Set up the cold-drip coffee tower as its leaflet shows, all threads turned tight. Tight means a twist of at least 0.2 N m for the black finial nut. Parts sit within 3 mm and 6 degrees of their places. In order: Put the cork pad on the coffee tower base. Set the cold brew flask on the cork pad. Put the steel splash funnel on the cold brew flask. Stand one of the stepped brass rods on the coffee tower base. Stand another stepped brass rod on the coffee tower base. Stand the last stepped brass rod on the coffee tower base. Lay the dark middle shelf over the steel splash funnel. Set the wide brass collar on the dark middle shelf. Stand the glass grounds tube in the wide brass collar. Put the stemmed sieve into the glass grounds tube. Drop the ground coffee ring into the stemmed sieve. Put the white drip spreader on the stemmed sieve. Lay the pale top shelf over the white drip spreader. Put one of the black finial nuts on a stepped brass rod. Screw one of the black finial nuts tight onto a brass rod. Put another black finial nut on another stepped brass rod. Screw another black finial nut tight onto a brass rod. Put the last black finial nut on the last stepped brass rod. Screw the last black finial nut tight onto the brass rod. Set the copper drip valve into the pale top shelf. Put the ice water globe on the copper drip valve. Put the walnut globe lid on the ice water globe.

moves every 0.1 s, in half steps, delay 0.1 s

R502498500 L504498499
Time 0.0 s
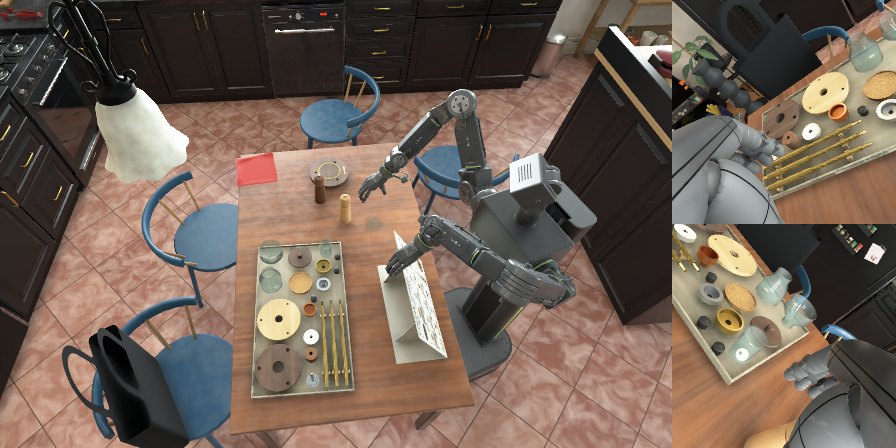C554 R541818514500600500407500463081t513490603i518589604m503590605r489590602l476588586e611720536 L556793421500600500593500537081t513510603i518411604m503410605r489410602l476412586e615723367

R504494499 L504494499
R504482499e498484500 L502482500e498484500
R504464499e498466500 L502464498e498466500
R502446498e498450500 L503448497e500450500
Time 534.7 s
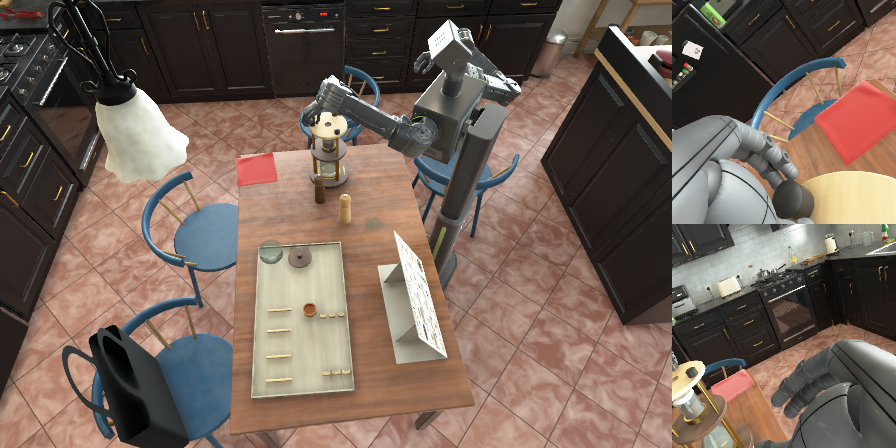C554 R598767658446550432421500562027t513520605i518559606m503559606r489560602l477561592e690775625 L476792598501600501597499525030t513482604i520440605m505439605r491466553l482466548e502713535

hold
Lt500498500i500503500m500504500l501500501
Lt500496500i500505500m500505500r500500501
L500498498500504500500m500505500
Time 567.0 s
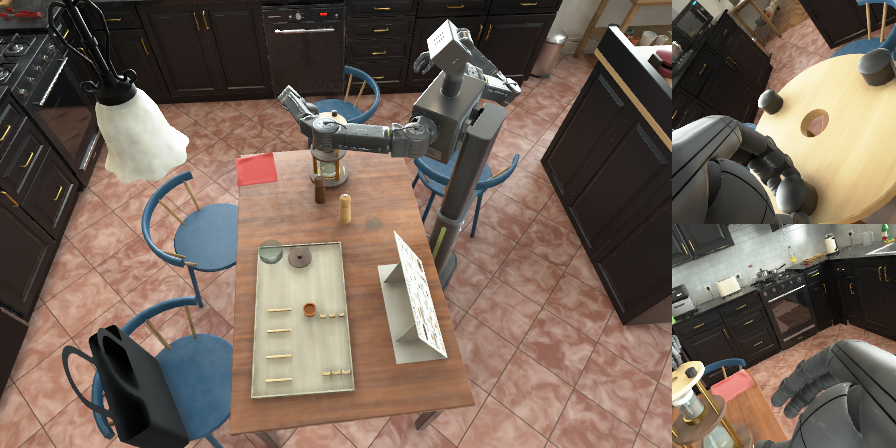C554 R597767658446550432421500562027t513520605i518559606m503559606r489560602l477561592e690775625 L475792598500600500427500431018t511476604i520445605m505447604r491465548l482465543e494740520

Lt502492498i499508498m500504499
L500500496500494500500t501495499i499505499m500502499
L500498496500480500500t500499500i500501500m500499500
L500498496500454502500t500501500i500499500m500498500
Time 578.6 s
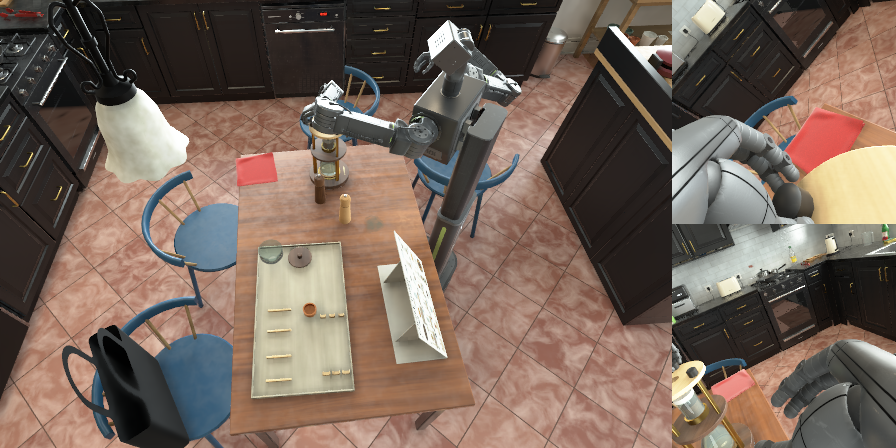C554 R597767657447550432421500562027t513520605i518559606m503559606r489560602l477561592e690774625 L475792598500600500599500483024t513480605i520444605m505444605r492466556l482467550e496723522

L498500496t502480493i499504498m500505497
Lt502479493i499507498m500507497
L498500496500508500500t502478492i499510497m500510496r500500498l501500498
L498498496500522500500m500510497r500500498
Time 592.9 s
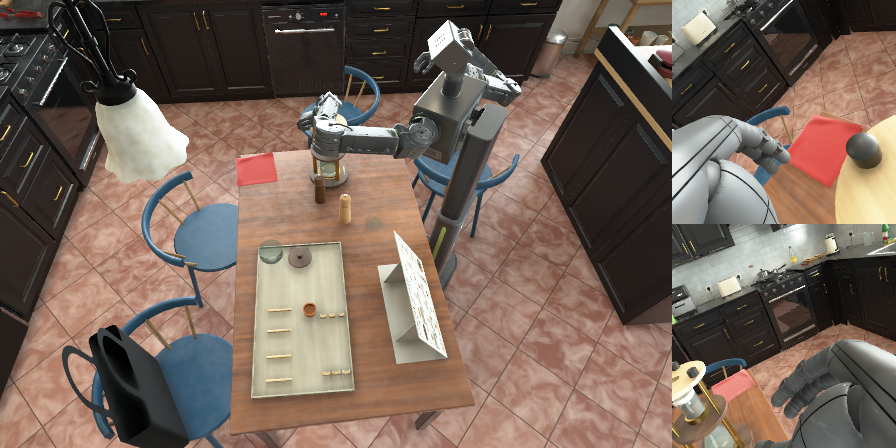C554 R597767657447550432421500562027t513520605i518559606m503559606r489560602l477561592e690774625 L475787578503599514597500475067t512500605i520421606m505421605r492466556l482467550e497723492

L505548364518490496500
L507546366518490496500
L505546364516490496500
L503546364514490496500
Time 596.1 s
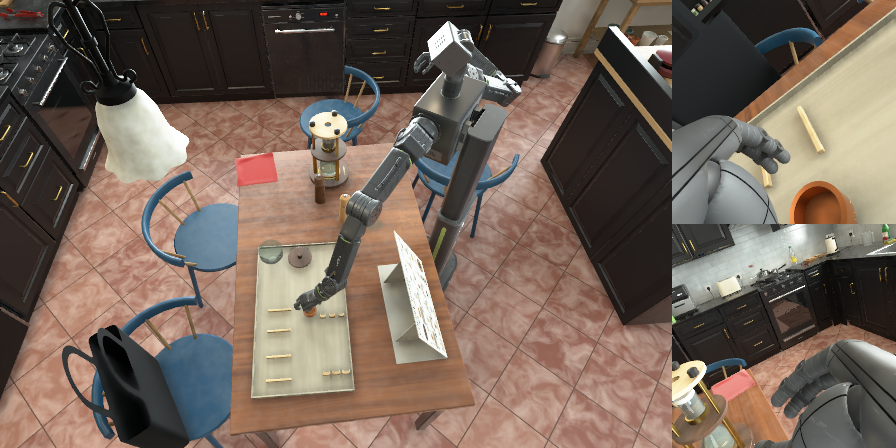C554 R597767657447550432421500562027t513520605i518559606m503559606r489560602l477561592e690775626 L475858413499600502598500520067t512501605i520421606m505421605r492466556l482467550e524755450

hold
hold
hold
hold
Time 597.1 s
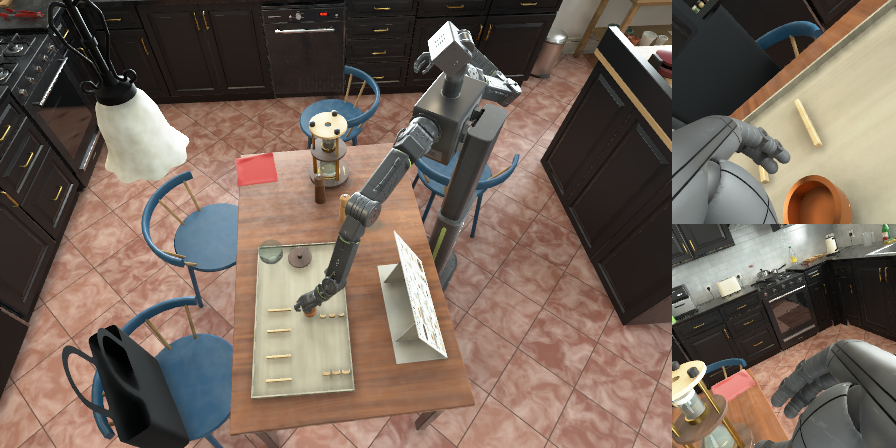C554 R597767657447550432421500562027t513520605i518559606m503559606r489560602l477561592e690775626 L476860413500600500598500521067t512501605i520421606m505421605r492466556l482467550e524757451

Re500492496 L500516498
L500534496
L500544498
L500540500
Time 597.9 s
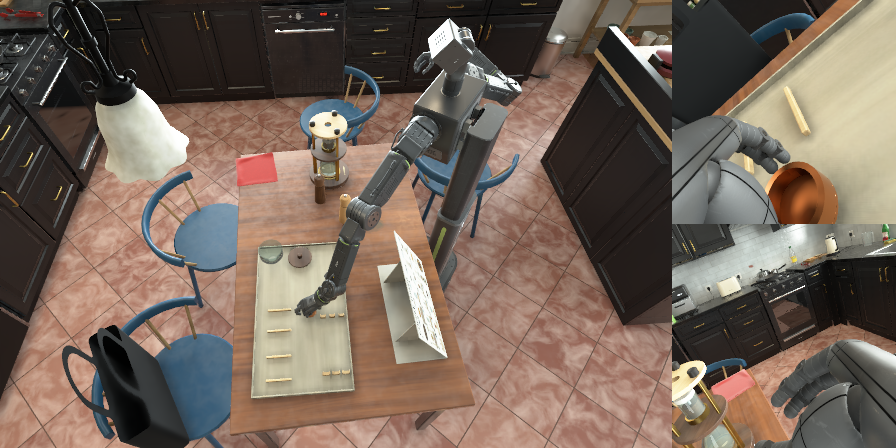C554 R597767657447550432421500562027t513520605i518559606m503559606r489560602l477561592e690773625 L475867412500600500598500521067t512501605i520421606m505421605r492466556l482467550e526769455

hold
L500500502t500498500i500502500m500503500
Lt500495500i500504500m500505500
hold
Lt500496500i500504500m500505500
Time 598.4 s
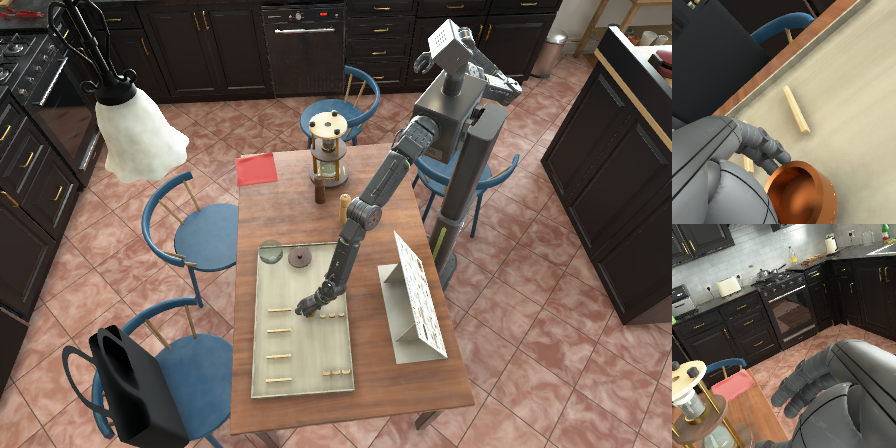C554 R597767657447550432421500562027t513520605i518559606m503559606r489560602l477561592e690773625 L475868412500600500598500521061t513498605i520424606m505424605r492466556l482467550e526769455

Lt500496500i500504500m500505500
Lt500496500i500504500m500505500
Lt500496500i500504500m500505500
Lt500496500i500504500m500505500
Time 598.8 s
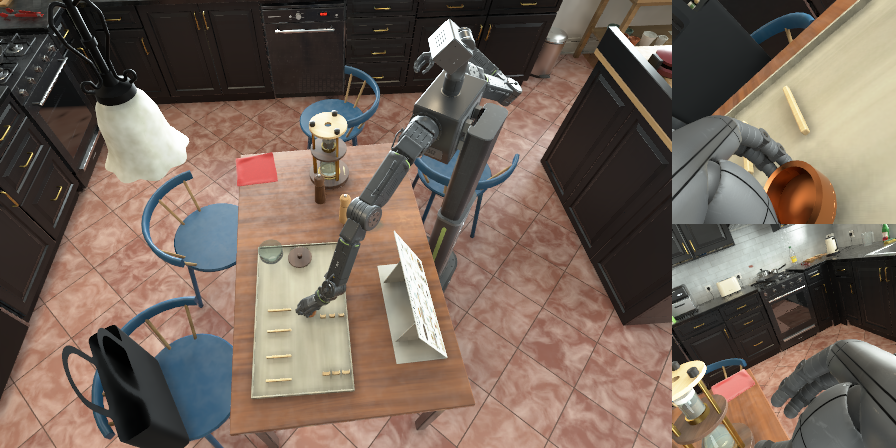C554 R597767657447550432421500562027t513520605i518559606m503559606r489560602l477561592e690773625 L475868412500600500598500521052t513494605i520428606m505430605r492466556l482467550e526769456

Lt500501500i500504500m500501500
Lt500501500i500505500
Lt500492500i500503500m500504499r500500499l500500499
Lt501481498i499506499m500508498r500500497l500500498
Lt502474496i499509499m500511497
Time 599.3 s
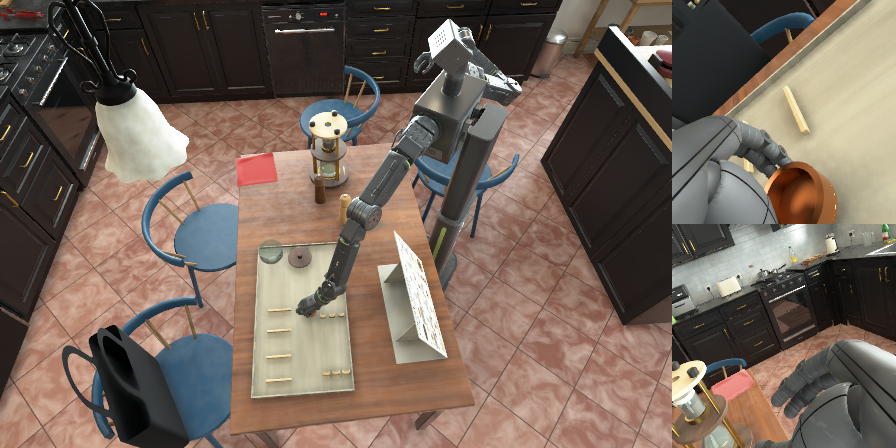C554 R597767657447550432421500562027t513520605i518559606m503559606r489560602l477561592e690773625 L475868412500600500598500521050t512494605i520432606m505432605r492466556l482467550e526769456

Ll501500498
Lt501476496i499512499m500513498r500500498l501500498
Lm500513497r500500498
Lr500500498l500500498
hold
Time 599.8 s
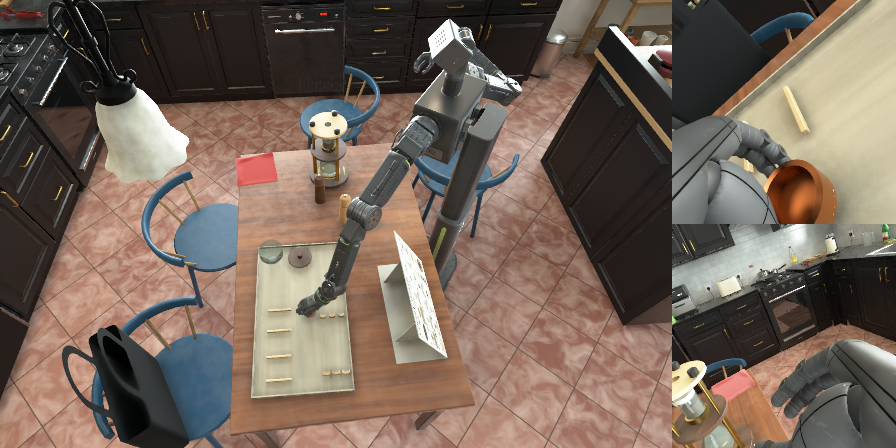C554 R597767657447550432421500562027t513520605i518559606m503559606r489560602l477561592e690773625 L475868412500600500598500521047t513491605i520431606m505432605r492466552l483467547e526769456

L500494500r500500498l500500498
L500474500
L500450500500502500500
L502422508500512500500r500499498l500499498
L500402522502522500500
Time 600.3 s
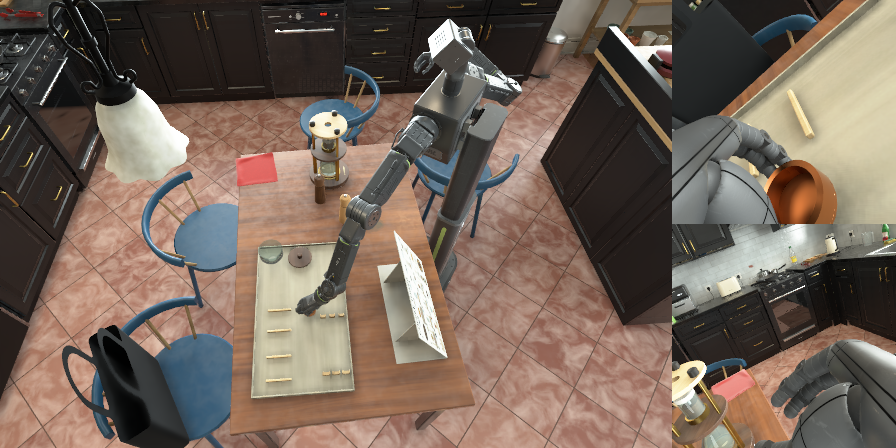C554 R597767657447550432421500562027t513520605i518559606m503559606r489560602l477561592e690773625 L475864412500600499598500520047t513491605i520431606m505432605r492466549l482467545e525764454

L498394548502530500500
L496396574502534500500
L493410600502536500500r499499499l500499499
L489426616502536500500
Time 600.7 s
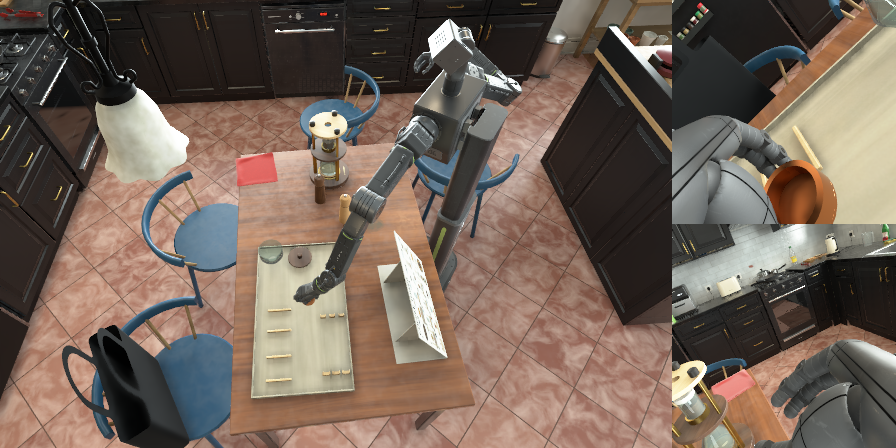C554 R597767657447550432421500562027t513520605i518559606m503559606r489560602l477561592e690773625 L475848418500600499600500506047t513491605i520431606m505432605r492465548l482466543e528743446

L487438626502536500500
L489444630502534500500
L489446632502534500500
L489446632504534500500
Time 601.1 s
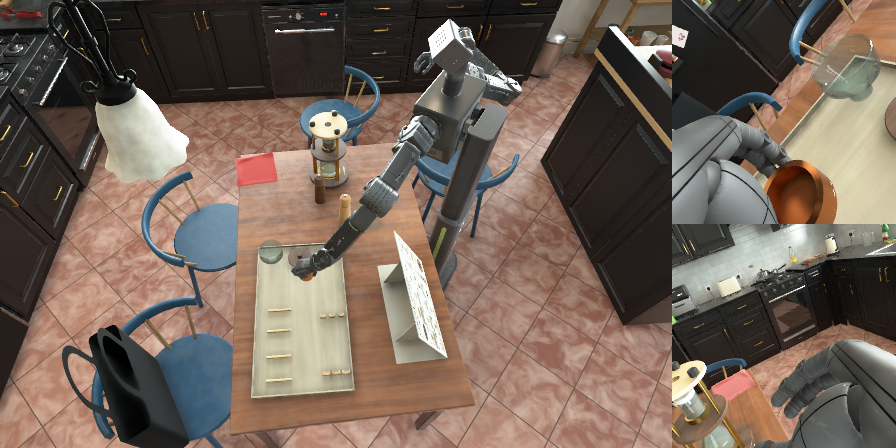C554 R597767657447550432421500562027t513520605i518559606m503559606r489560602l477561592e690773625 L473836438500600499599500485047t513491605i520431606m505432605r491465547l482465542e535731442

L489448632502534500500
L491450632502532500500
L491450632502532500500
L491448630502534500500e472468520
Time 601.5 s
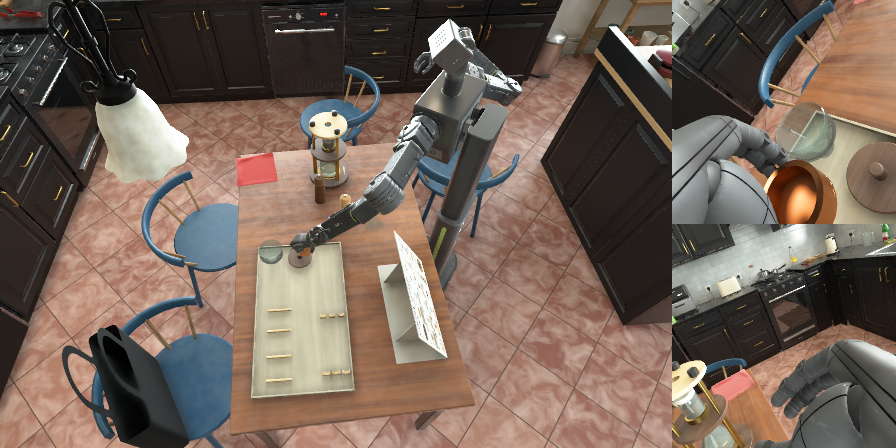C554 R597767657447550432421500562027t513520605i518559606m503559606r489560602l477561592e690773625 L470827460500600499594500466047t513491605i520431606m505432605r491465547l482465542e537726441

L493448630502534498500e466468524
L495450630502534498500e468474522
L499450632502532500500e474490516
L503448630502532500500e478502512
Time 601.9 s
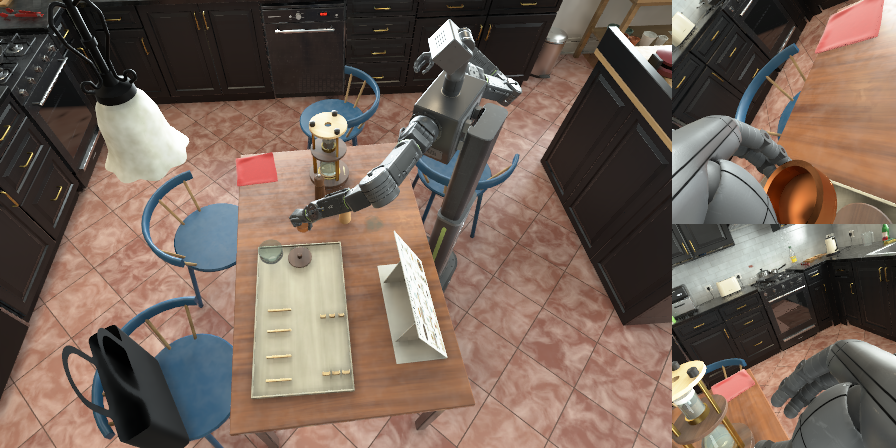C554 R597767657447550432421500562027t513520605i518559606m503559606r489560602l477561592e690774625 L469818483501600500586499449047t513491605i520431606m505432605r491465547l482465542e533722444

L507448628502532500500
L509448628502534500500
L513448628502534500500
L515446626502534500500
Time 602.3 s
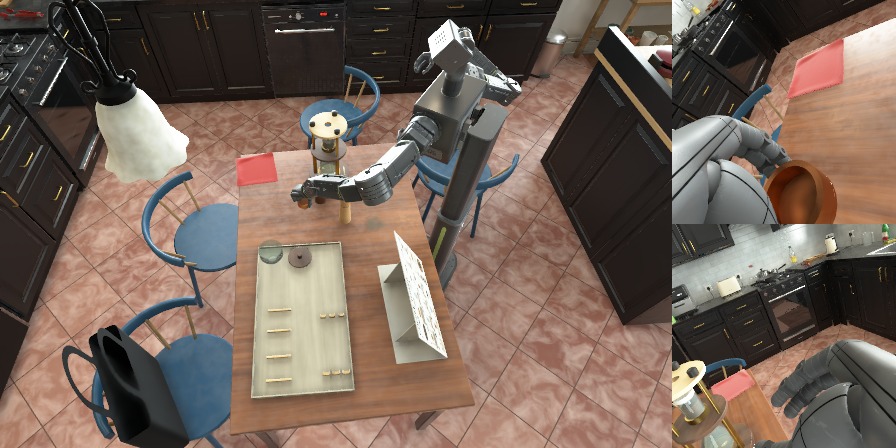C554 R597767657447550432421500562027t513520605i518559606m503559606r489560602l477561592e690774625 L470809505501600500574499433047t513491605i520431606m505432605r491465547l482465542e529723446

L519446624502532500500
L523446624502532500500
L527446624502532500500
L531448624502532500500
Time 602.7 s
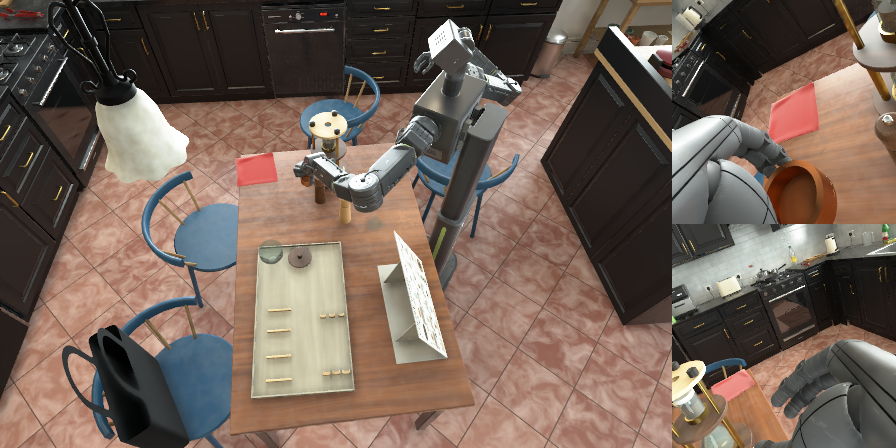C554 R597767657447550432421500562027t513520605i518559606m503559606r489560602l477561592e690774625 L473800527501600500559499420047t513491605i520431606m505432605r491465547l482465542e524735448

L531448622500532500500
L533448622500532500500e439596582
L535446622500532500500
L535448622502532500500
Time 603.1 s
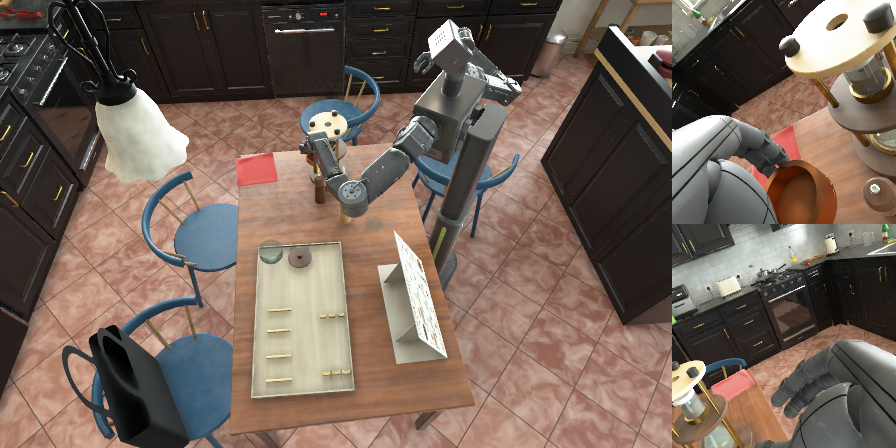C554 R597767657447550432421500562027t513520605i518559606m503559606r489560602l477561592e690774625 L478792548501600500543499410047t513491605i520431606m505432605r491465547l482465542e515753459

L535448622502532500500e437530610
L535448622502532500500e437496610
L535446622502532500500e439466608
L537446620502532500500e445450610
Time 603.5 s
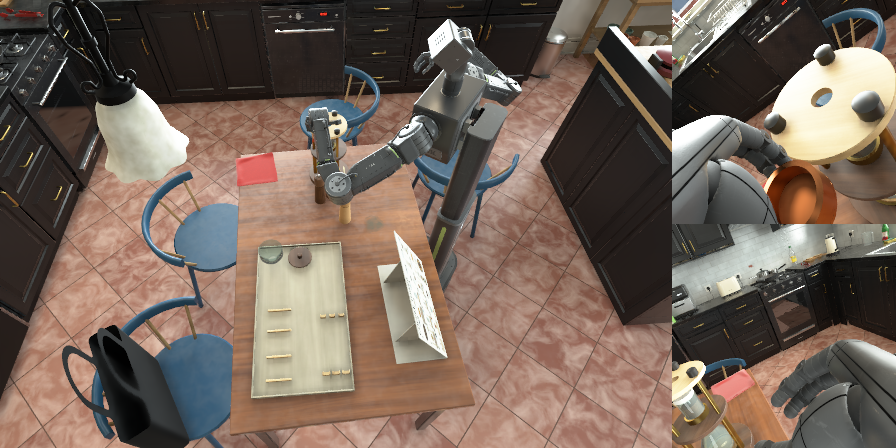C554 R597767657447550432421500562027t513520605i518559606m503559606r489560602l477561592e690774625 L484783570502600500525499403047t513491605i520431606m505432605r491465547l482465542e504760478

L535450620502532500500e453438608
L533458614502532500500e463436606
L527488590502530502500e479464582
L518518562502528502500e490492560
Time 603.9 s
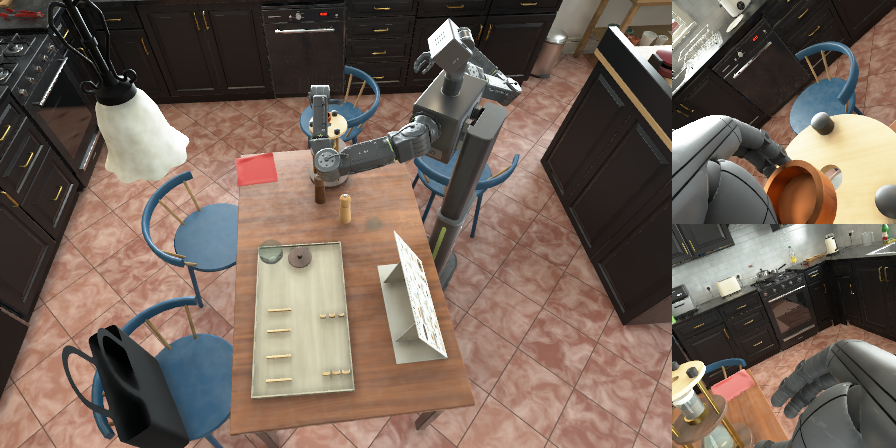C554 R597767657447550432421500562027t513520605i518559606m503559606r489560602l477561592e690774625 L490774591502600499505499400047t513491605i520431606m505432605r491465547l482465542e495751497

L510540532502520500500
L504546510
L502532498
L500516496
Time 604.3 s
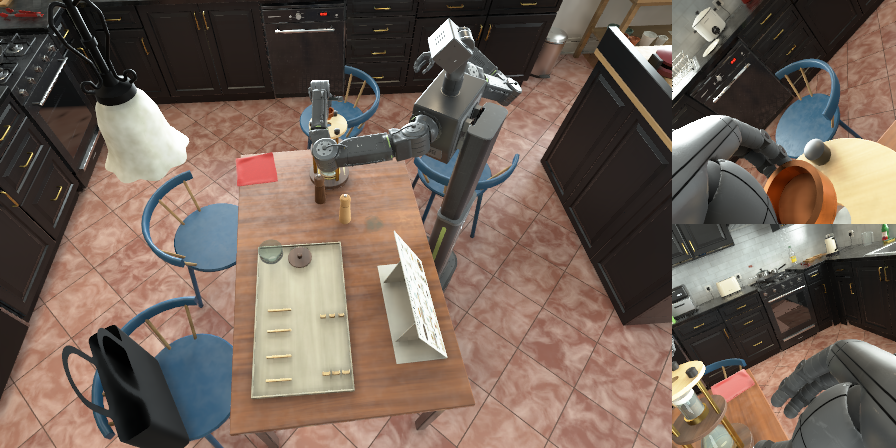C554 R597767657447550432421500562027t513520605i518559606m503559606r489560602l477561592e690774625 L493779600501600499491499400047t513491605i520431606m505432605r491465547l482465542e494751505

L502504498502500500500
hold
hold
L500498496
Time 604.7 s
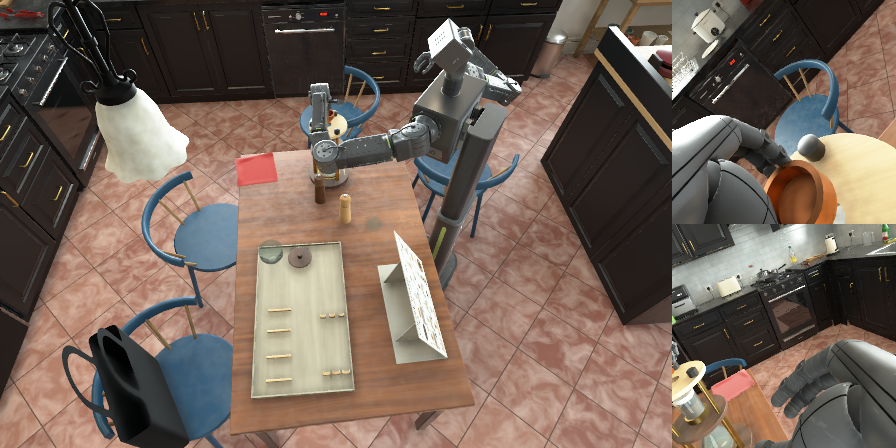C554 R597767657447550432421500562027t513520605i518559606m503559606r489560602l477561592e690774625 L493781600501600500491500400047t513491605i520431606m505432605r491465547l482465542e495752504

hold
L500502496
L500510496
L500518496500500502500
L500522496
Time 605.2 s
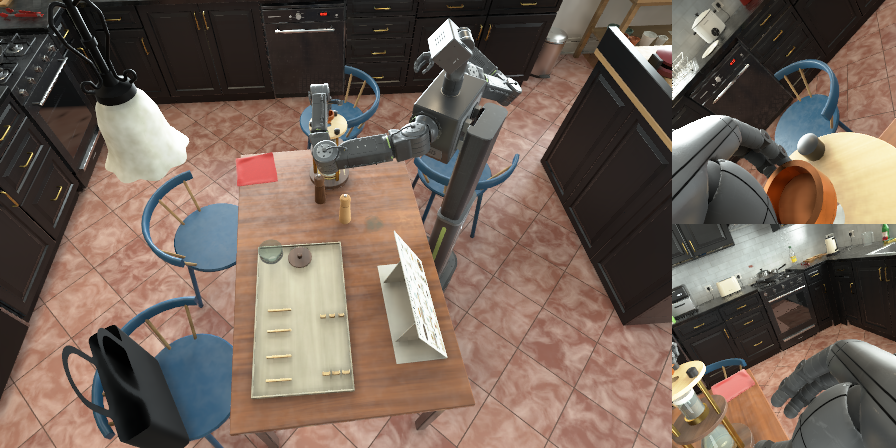C554 R597767657447550432421500562027t513520605i518559606m503559606r489560602l477561592e690774625 L493782600501600500491500400047t513491605i520431606m505432605r491465547l482465542e495752504

L500520498
L500518498
L500518498
L502522496
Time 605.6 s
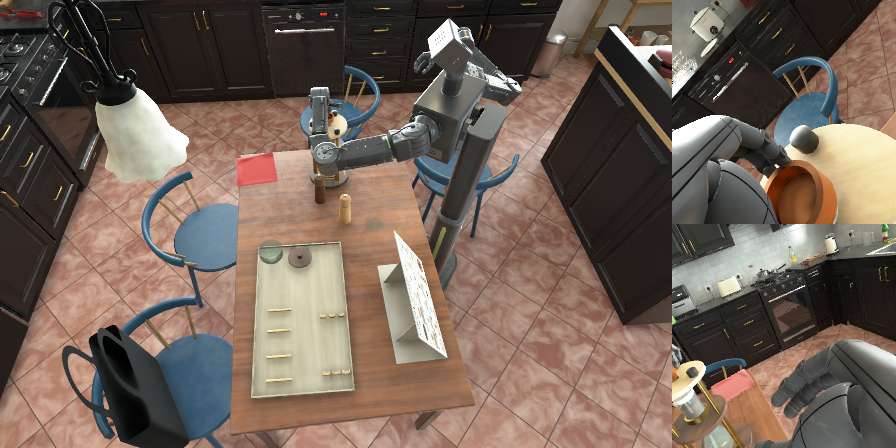C554 R597767657447550432421500562027t513520605i518559606m503559606r489560602l477561592e690774625 L492786600501600500491500400047t513491605i520431606m505432605r491465547l482465542e495754504

L504524496
L504526496
L502520498
hold
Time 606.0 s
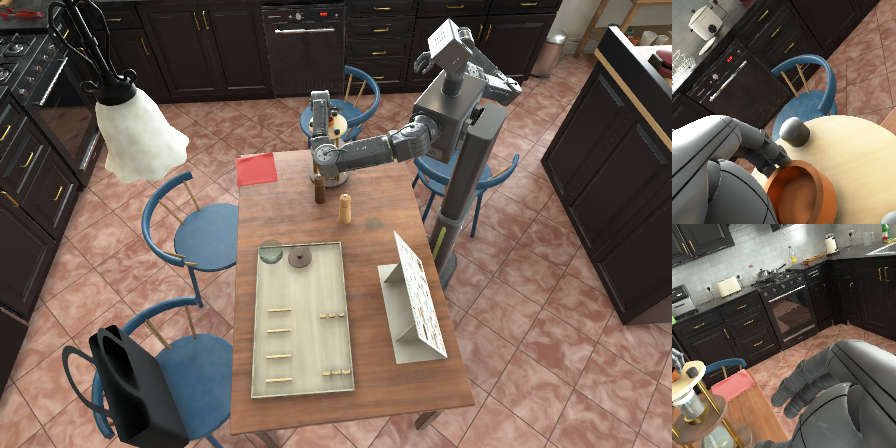C554 R597767657447550432421500562027t513520605i518559606m503559606r489560602l477561592e690774625 L493790600501600500491500400047t513491605i520431606m505432605r491465547l482465542e496756503

hold
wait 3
L502500496
L502500494
hold
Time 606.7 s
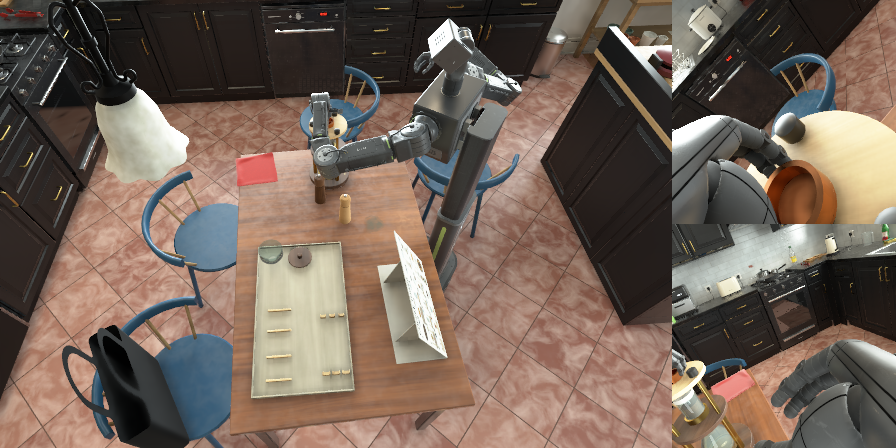C554 R597767657447550432421500562027t513520605i518559606m503559606r489560602l477561592e690774625 L493792600501600500491500400047t513491605i520431606m505432605r491465547l482465542e496757503

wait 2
Lt500488499i500506499m500506499
Lt501500500i500501500m500501500
Lt500501500i500499500m500499500
Lt500502500i500499500m500499500
Lt500502500i500498500m500498500
Lt500503500i500497500m500498500
Lt500506500i500493500m500492500r500500502l500501503
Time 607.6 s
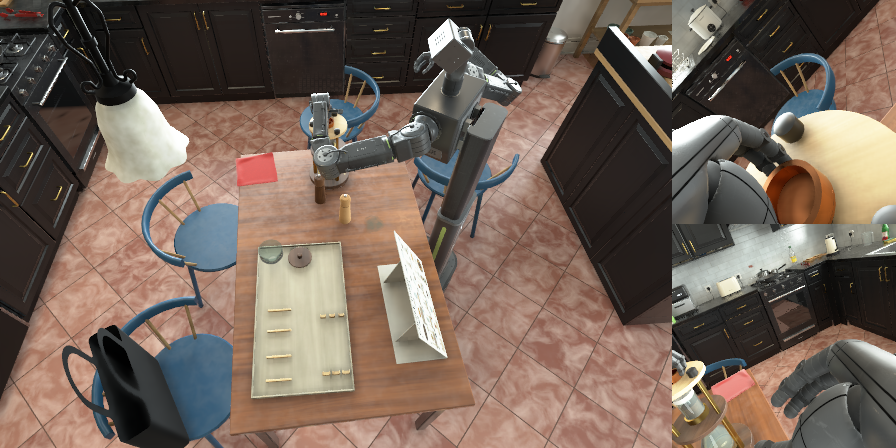C554 R597767657447550432421500562027t513520605i518559606m503559606r489560602l477561592e690774625 L493792599501600500491500400052t513494605i520429605m505429605r491465547l482465542e496757503

Lt500504500i500495500m500493500r500501503
Lm500496500r500502507l501502505
Lr500501505l500501503
Ll500500503
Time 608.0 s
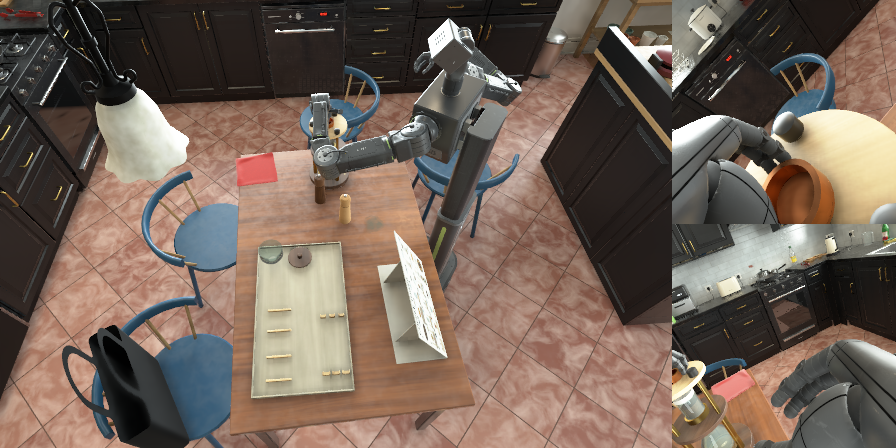C554 R597767657447550432421500562027t513520605i518559606m503559606r489560602l477561592e690774625 L493792599501600500491500400063t513498605i520423606m505423605r491466552l482467546e496757503

Lr500500502l500500501
Lr500500502l500500501
Ll500500501
hold
Ll501500501
L502492498
L502480498
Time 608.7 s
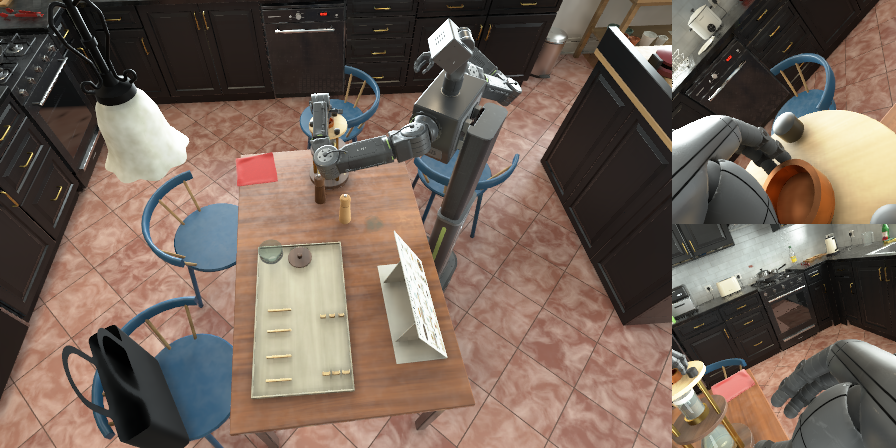C554 R597767657447550432421500562027t513520605i518559606m503559606r489560602l477561592e690774625 L493792599501600500491500400063t513498605i520423606m505423605r491466555l482467549e496757503

L500470498
L500468498
L500474498
hold
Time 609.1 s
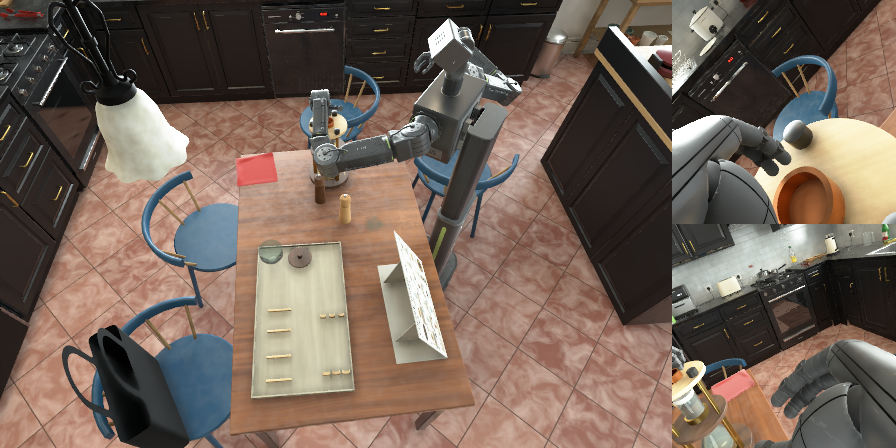C554 R597767657447550432421500562027t513520605i518559606m503559606r489560602l477561592e690774625 L493787599501600500491500400063t513498605i520423606m505423605r491466555l482467549e495755503

hold
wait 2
Lt500501500i500498500
Lt500509499i500489497m500494499r500501504l500501501
Lt500521495i499478492m500484496r499492525l500500514
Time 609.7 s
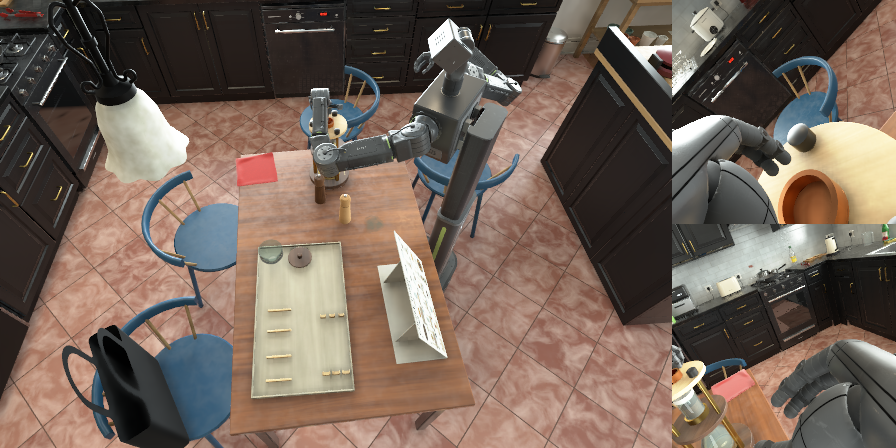C554 R597767657447550432421500562027t513520605i518559606m503559606r489560602l477561592e690774625 L493786599501600500491500400064t512499605i520422606m505423605r491466555l482467549e495755503

Lt499527489i498472486m499475491r497462541l497484534
Lt499524486i498478488m498475489r498429530l493449533
Lt500515488i498487491r499429508l491431510
Lt501507493i499494496m499489493r500454491l494442488
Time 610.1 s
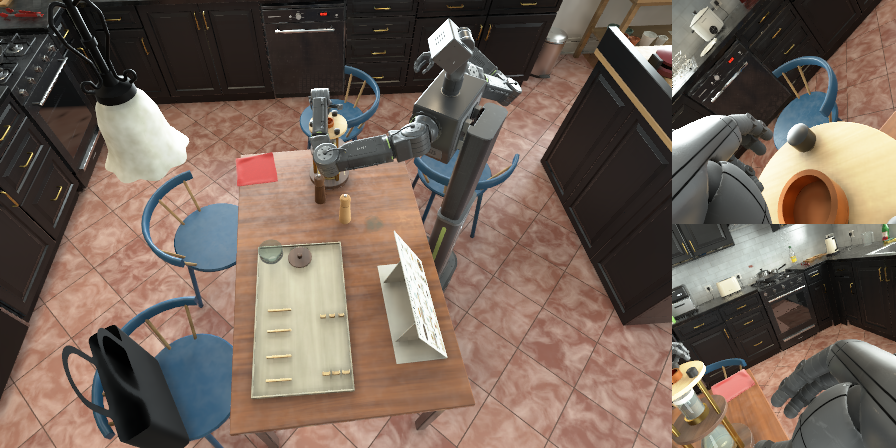C554 R597767657447550432421500562027t513520605i518559606m503559606r489560602l477561592e690774625 L493786599501600500491500400081t512527594i518394593m504397596r489419599l478439588e495755503

Ll498471482
hold
L502486496500494500500t500496504i500506505m500505504r500505504l503503503
L500462492500484500500m500505504r500505504l502504505
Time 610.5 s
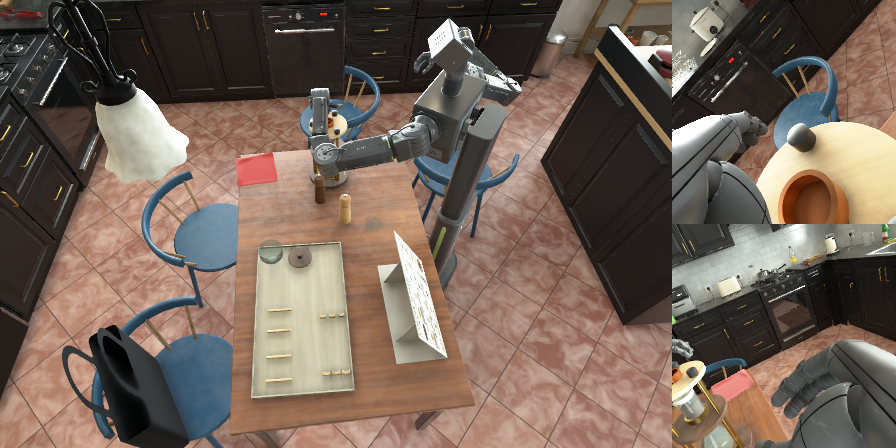C554 R597767657447550432421500562027t513520605i518559606m503559606r489560602l477561592e690774625 L493786599501600500491500400081t513531589i518390590m503390591r489389588l474396571e495755503

L494446482500474500500t500496504i500507505m500505504r500505504l502504505
L488444468500464500500t500497502i500504503m500504503r500504503
L480464450500458500500
L470492430500454500500t500498501
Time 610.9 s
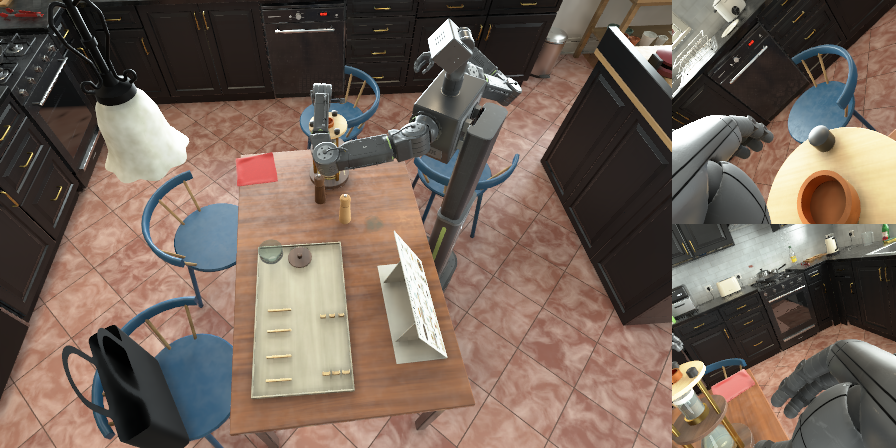C554 R597767657447550432421500562027t513520605i518559606m503559606r489560602l477561592e690774625 L491778596501600500508500400081t513526594i517397596m503396596r490396593l476401577e495751501

L461524412500454500500i500501501e519496414
L455546398500454500500t500496502i500504502m500502501e527500406
L453558392500454500500t500499500i500501500m500501500e533500406
L451562390500454500500t500499501
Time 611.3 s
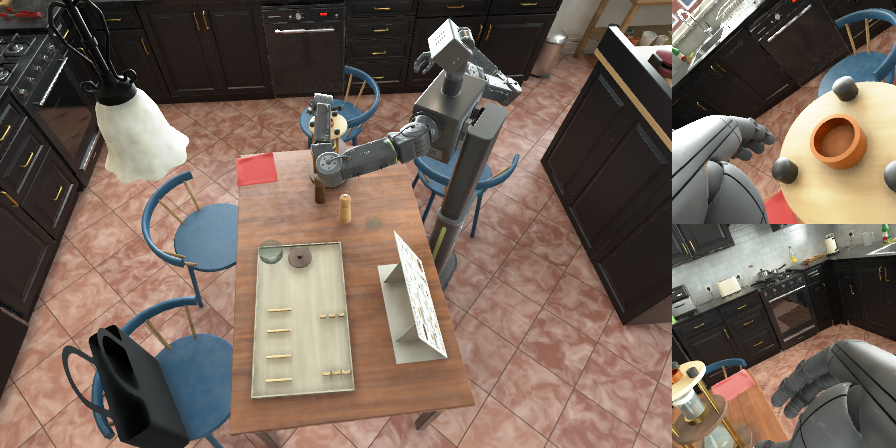C554 R597767657447550432421500562027t513520605i518559606m503559606r489560602l477561592e690774625 L484782581500600500535500406081t513524595i517400597m503398598r490397594l476402577e497750488

L451564390498454500500i500498499m500499500
L451564390498456500500
L453564392498456500500
L453564392500454500500
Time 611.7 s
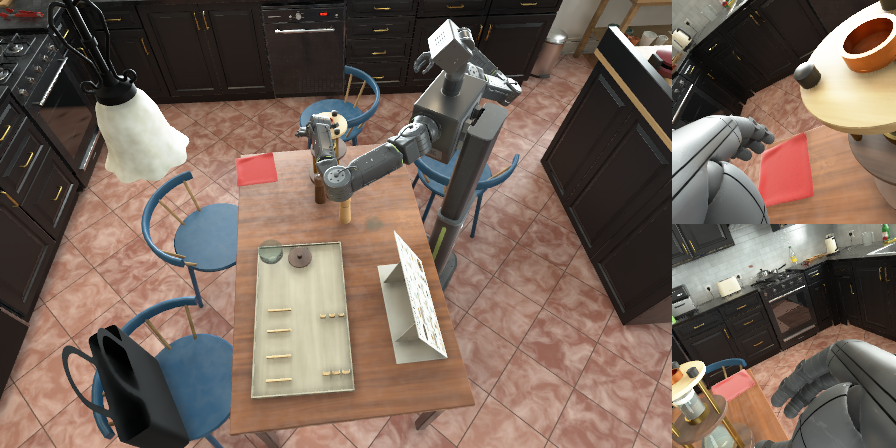C554 R597767657447550432421500562027t513520605i518559606m503559606r489560602l477561592e690774625 L475794563501600500559500420081t513523596i517398597m503397598r490397594l476402577e504750472

L453564392500454502500
L451564390498454502500
L451564390498454500500
L451564390498454500500
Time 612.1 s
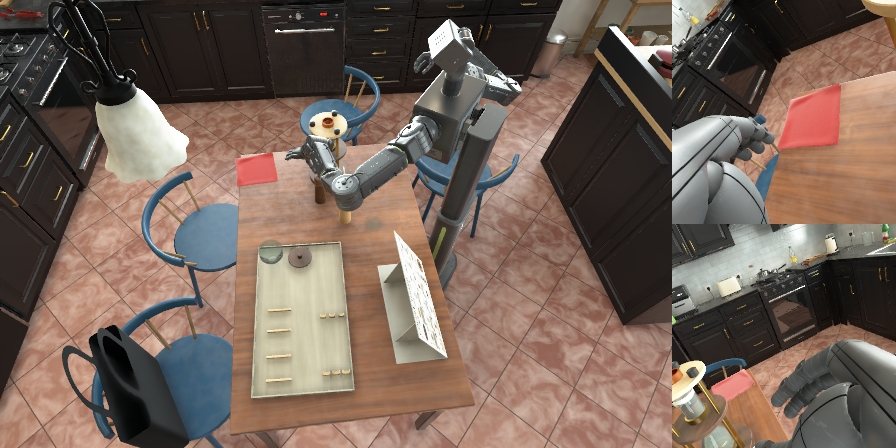C554 R597767657447550432421500562027t513520605i518559606m503559606r489560602l477561592e690774625 L466805544500600500579500439081t513523596i517398597m503397598r490397594l476402577e511749461

L451564392500454500500
L451564392500454502500
L451564392498454502500
L453564392498454502500
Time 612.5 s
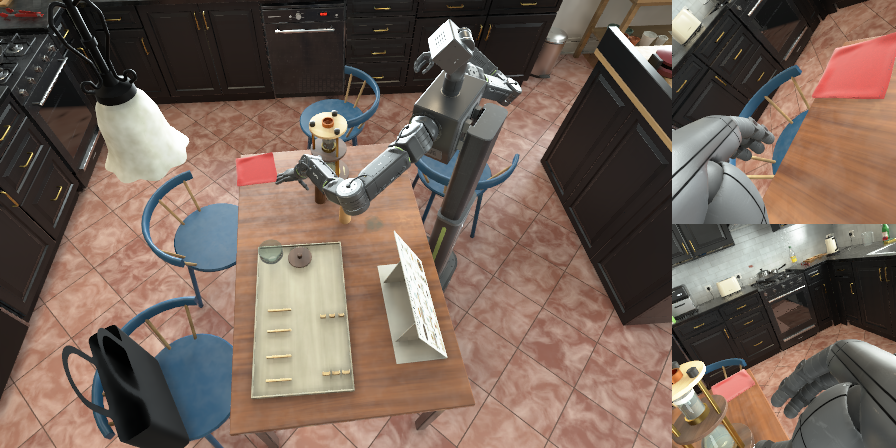C554 R597767657447550432421500562027t513520605i518559606m503559606r489560602l477561592e690774625 L457817525501600500593500463081t513523596i517398597m503397598r490397594l476402577e516748456

L453564392498454500500
L451564392500454500500
L451564392500454502500
L451564392498454502500
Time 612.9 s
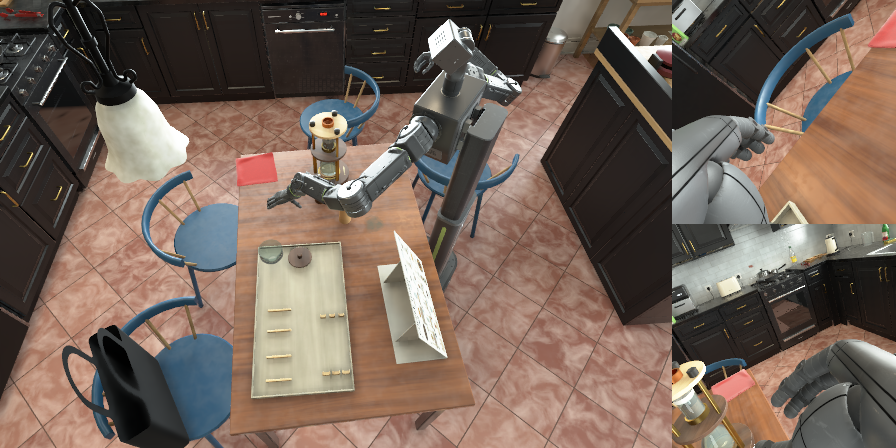C554 R597767657447550432421500562027t513520605i518559606m503559606r489560602l477561592e690774625 L448828507501600500600499490081t513523596i517398597m503397598r490397594l476402577e517749455

L451564392498454502500e488524518
L451564394498454502500
L455558402498456502500
L461552412498462502500
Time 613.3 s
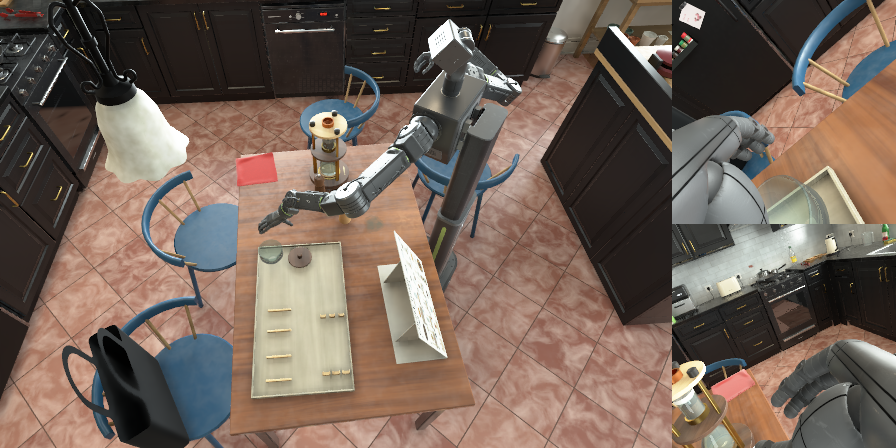C554 R597767657447550432421500562027t513520605i518559606m503559606r489560602l477561592e690774625 L439840488500600500598500518081t513523596i517398597m503397598r490397594l476402577e516753458

L468542430500468502500
L476532448500476500500
L484520468500484500500
hold
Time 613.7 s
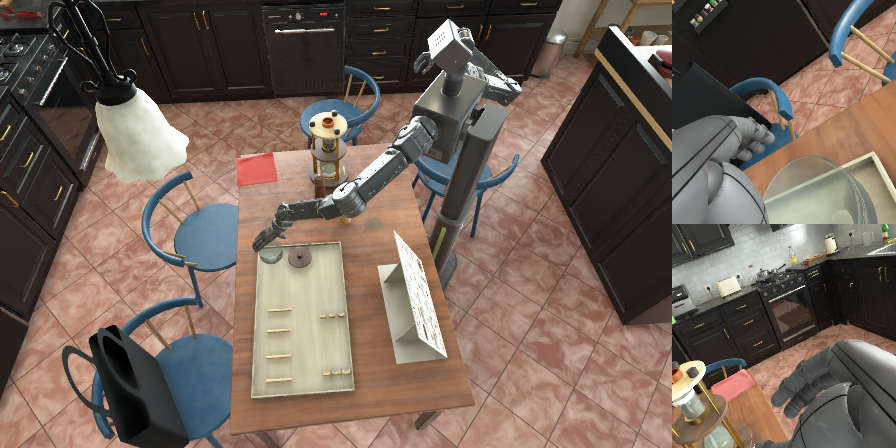C554 R597767657447550432421500562027t513520605i518559606m503559606r489560602l477561592e690774625 L433847476501600500594499535081t513523596i517398597m503397598r490397594l476402577e513759462

L498502496498498502500
hold
hold
L502498500
